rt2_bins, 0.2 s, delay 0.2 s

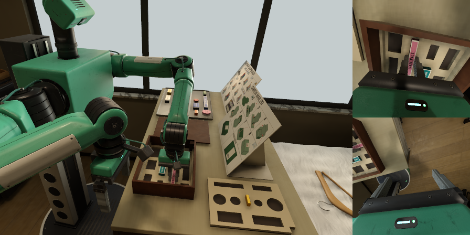R 404 -390 1034, 1 0 -100, 0 -100 0, 110. L 510 -142 849, 1 0 -100, -100 -10 -1, 15. Base. Camera 608 -749 1469, -14 86 -49, 98 19 4

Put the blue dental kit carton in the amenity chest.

0 128 128 128 128 128 128 0 128 128 128 128 128 128 187 128 128 128
